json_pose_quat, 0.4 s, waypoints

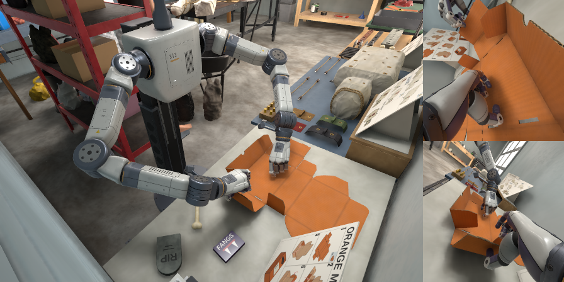R 549 -188 874, 10 37 -92, 23 90 38, 34, tips 15 13 109, 15 80 110, 7 44 74, -10 40 66, -22 39 60. L 584 48 779, 22 1 -98, -17 99 -2, 28, tips 16 -17 106, 16 -77 107, 6 -44 74, -10 -40 66, -21 -39 59. Base. Camera 838 -639 1555, -51 56 -65, 77 64 -5
{"right": {"position": [0.549, -0.188, 0.874], "rotation": [0.027, 0.124, 0.973, 0.192], "gripper": 0.034, "thumb": [0.015, 0.013, 0.109], "index": [0.015, 0.080, 0.110], "middle": [0.007, 0.044, 0.074], "ring": [-0.010, 0.040, 0.066], "little": [-0.022, 0.039, 0.060]}, "left": {"position": [0.584, 0.048, 0.779], "rotation": [0.109, -0.086, 0.990, -0.002], "gripper": 0.028, "thumb": [0.016, -0.017, 0.106], "index": [0.016, -0.077, 0.107], "middle": [0.006, -0.044, 0.074], "ring": [-0.010, -0.040, 0.066], "little": [-0.021, -0.039, 0.059]}, "base": [0.000, 0.000, 0.000]}

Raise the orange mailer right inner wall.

{"right": {"position": [0.556, -0.124, 0.889], "rotation": [0.008, 0.125, 0.990, 0.068], "gripper": 0.033, "middle": [0.007, 0.044, 0.073]}, "left": {"position": [0.583, 0.051, 0.758], "rotation": [0.103, -0.086, 0.991, 0.010], "gripper": 0.035, "thumb": [0.018, -0.015, 0.107], "index": [0.015, -0.087, 0.112], "ring": [-0.010, -0.040, 0.065], "little": [-0.022, -0.040, 0.059]}}
